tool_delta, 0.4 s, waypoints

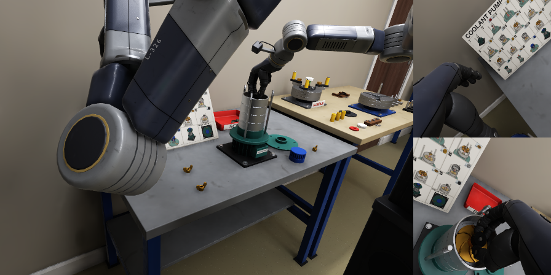R 198 254 905, -1 100 0, -37 0 93, 17, tips 15 31 123, 24 63 125, 6 62 125, -10 42 56, -22 42 51. L -161 155 590, 0 100 0, 41 0 -91, 96, tips 15 12 123, 21 -106 124, 4 -106 125, -13 -107 122, -28 -104 102. Base. Camera 491, 4 43 90, 100 -8 0

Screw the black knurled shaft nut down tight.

R502501500499499601485t504528488i497485494m499485493r500500500l500500500 L499500500500500500500 B500500500
